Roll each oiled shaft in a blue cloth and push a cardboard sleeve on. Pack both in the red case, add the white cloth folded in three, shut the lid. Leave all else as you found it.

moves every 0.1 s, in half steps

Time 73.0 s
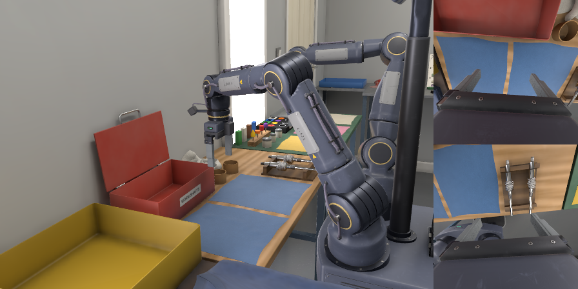C516 R564587607500600500546500589110e638524582 L494602550500600500545500589110e536530485

R501498497 L501498497
R501500497500498500500
R500502500500494500500
R500504500500486500500
R498506501500476500497
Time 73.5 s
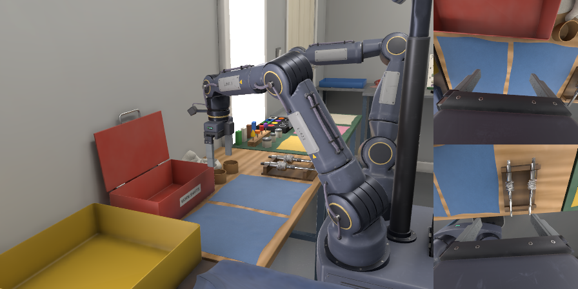C516 R564588608500600499541501591110e638524582 L494602550500600500545500589110e536530485

R496510502500470500500
R496512502500468500500
R496512502500466500500
R495512503501462502496
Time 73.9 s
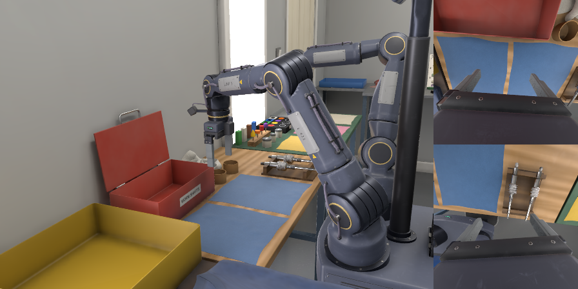C516 R563591608500600499519501598107e636524583 L494602550500600500545500589110e536530485

R495512503501462502500
R495512503500462500500
R495512503500462500500
R495512503500462500496 L502500499
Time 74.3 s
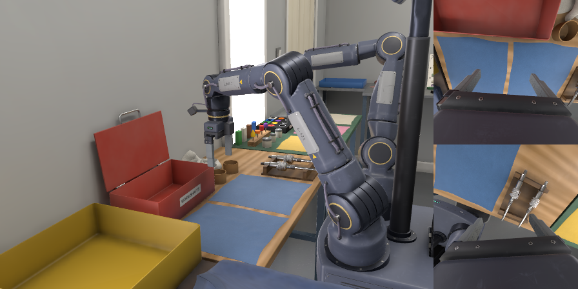C516 R561593609500600499491501600103e634524583 L494602550500600500545500589110e536530485

R496512502500462500500
R495512503500462500500
R495512503501464502500
R496512502501466502497
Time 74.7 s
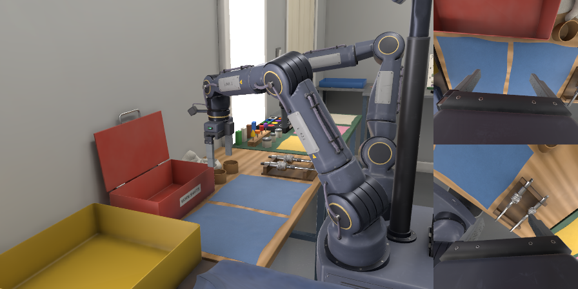C516 R560596610500600499465501594099e633524584 L494602550500600500545500589110e536530485

R496512502502464499500
R495512503502464499500
R495512503500464500500
R495512503500462500497
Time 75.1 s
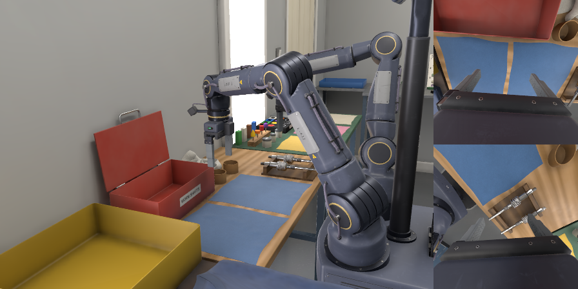C516 R559599611500600500442500581096e631524584 L494602550500600500545500589110e536530485

R495512503500462500500
R495512503500462500500
R495512503500462500500
R495512503501462502496
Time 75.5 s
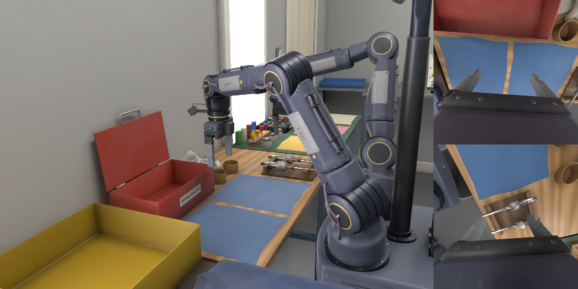C516 R558602612501600499421501562093e628524585 L495602550500600500545500589110e536530485

R496512502501464502500
R498512501500464500500
R496512502500464500500
R496514502500462500497
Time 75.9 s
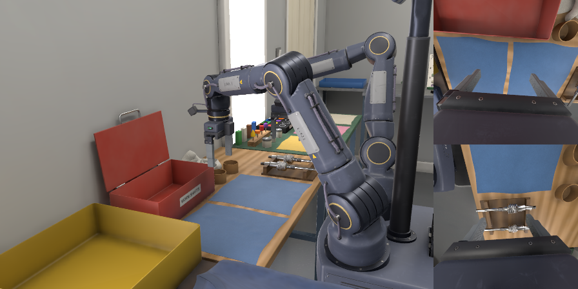C516 R557605613500600500408500539089e627524586 L495602550500600500545500589110e536530485

R496514502500462500500
R496514502500462500500
R498514501500464500500
R498514501500462500496
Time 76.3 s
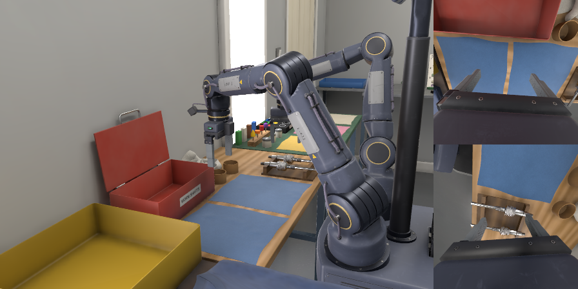C516 R556608614500600499401500512086e625524587 L494602550500600500545500589110e536530485

R496514502501462502500
R496514502501462502500
R498514501500464500500
R498512501500466500497
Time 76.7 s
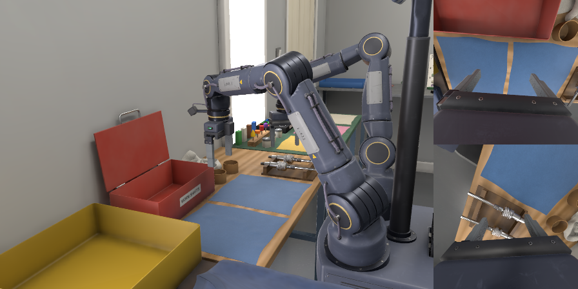C516 R555612614500600499401500484082e623524587 L495602550500600500545500589110e536530485

R496512502500464500500
R498514501500462500500
R498516501500462500500
R496514502501462502496
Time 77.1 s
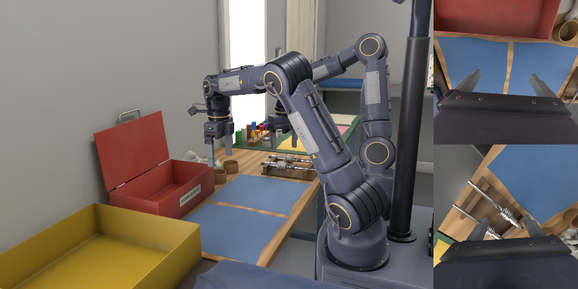C516 R554615615500600499409500459079e621525589 L494602550500600500545500589110e536530485

R496514502501462502500
R498514501500462500500
R498514501500462500500
R496514502500462500497
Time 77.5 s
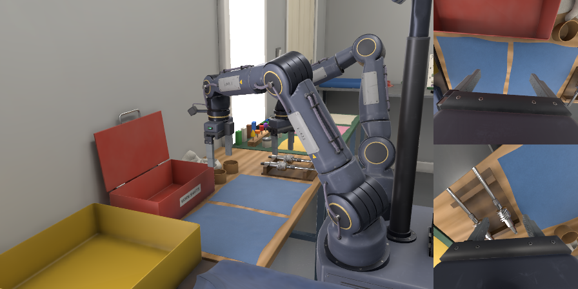C516 R553618615500600499424500435075e619525590 L494602550500600500545500589110e536530485

R496512502500464500500
R496512502500466500500
R498512501501466502500
R498512501501470502500
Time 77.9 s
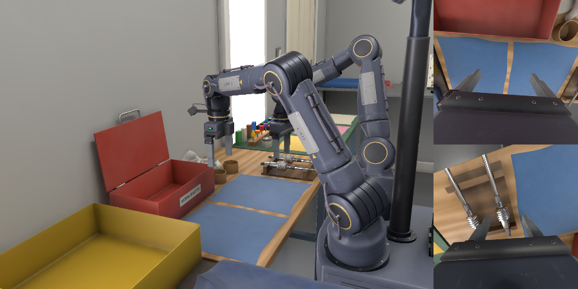C516 R552621616500600499443499418072e617526591 L494602550500600500545500589110e536530485

R498510501500474500500
R499506498500482500497e500508518
R499500498500492500497
R502498499500498500497
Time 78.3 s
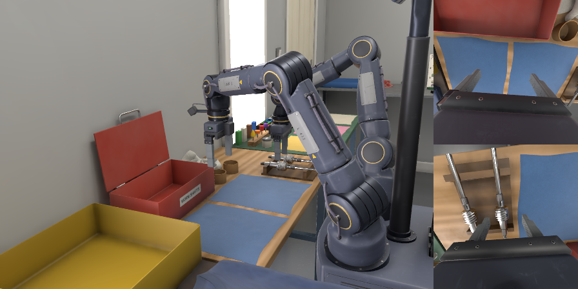C516 R552623616500600499455499411069e617527594 L494602550500600500545500589110e536530485

hold
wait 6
R503498496
hold
hold
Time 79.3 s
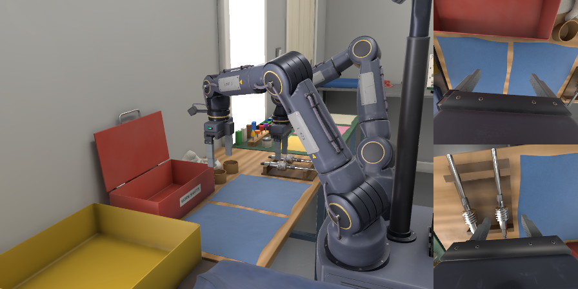C516 R552623616500600499455499411069e617527594 L494602550500600500545500589110e536530485

hold
R504502498
R504510498500500500494
R505520497
R507530496500500500489
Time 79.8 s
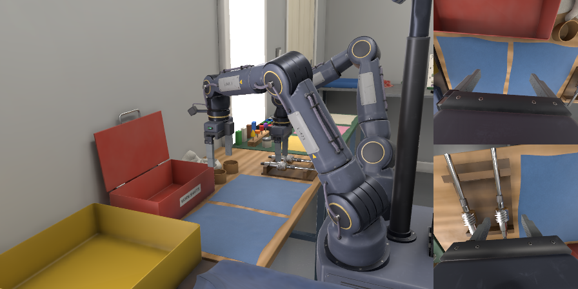C516 R553625616500600499455499411069e617527594 L495602550500600500545500589110e536530485

R507534496
R505536497502500499490
R504534498
R501528497501500502500
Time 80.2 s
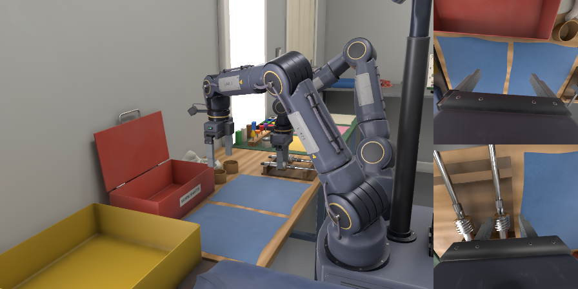C516 R553633616501600500455500411057e614528596 L494602550500600500545500589110e536530485

R501520497
R501512497
hold
hold
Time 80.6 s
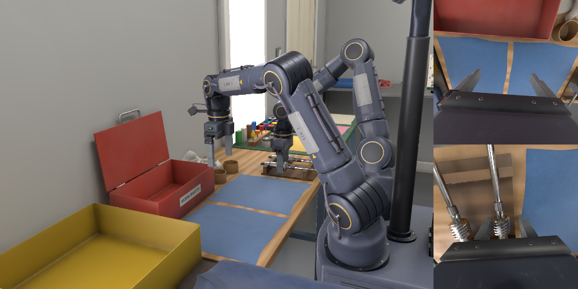C516 R554636616500600500455500411057e613529597 L495602550500600500545500589110e536530485

hold
hold
hold
R502500499500500500460
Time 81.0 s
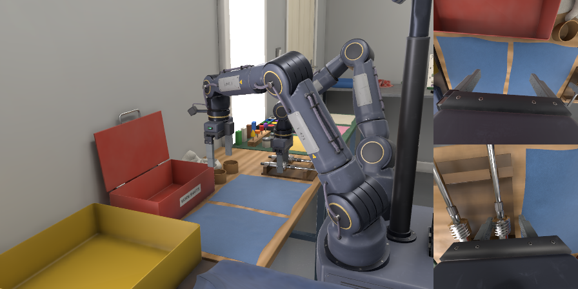C516 R554636616500600500455500411057e613529597 L495602550500600500545500589110e536530485

R502500499500500500460
R502498499500500500460
hold
R500498496500500500460
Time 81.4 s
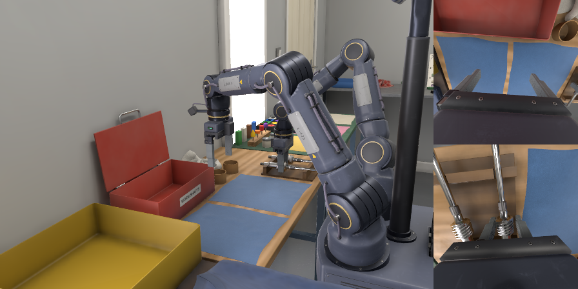C516 R554636617500600500455500411037e613529597 L495602551500600500545500589110e536530485

R498498492500500500463
hold
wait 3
R498494492
R498490492
